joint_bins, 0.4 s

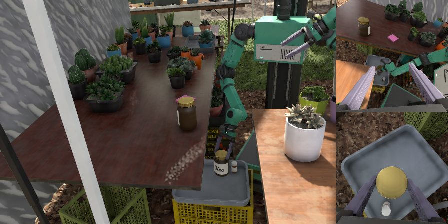R joints 11 26 -60 72 -6 -50 -96, 443 -186 450, 43 -15 -89, -31 -95 0, 70. L joints 38 61 -5 124 -66 83 2, 333 82 1026, 20 -78 -59, -83 -46 32, 80. Torso joints 608. Camera 1686 333 1443, -73 -50 -47, -52 85 -10

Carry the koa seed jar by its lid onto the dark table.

157 132 116 157 166 116 63 191 128 128 128 129 128 128 128 255 128
